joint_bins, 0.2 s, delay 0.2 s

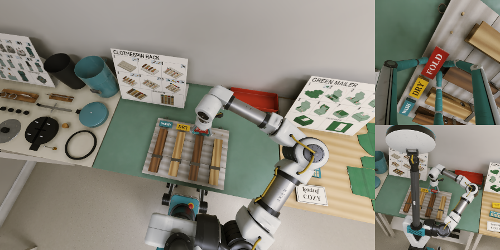R joints 127 29 -98 98 -73 89 69, 546 -20 871, 2 1 -100, -100 1 -2, 32, tips 0 -31 199, 13 13 198, -13 13 197. Torso joints 151. Base. Camera 282 6 1634, 35 7 -93, 18 -98 0

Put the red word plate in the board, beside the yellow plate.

129 126 127 128 126 129 130 25 128 128 128 128 128 128 128 128 128 128 128 128 128
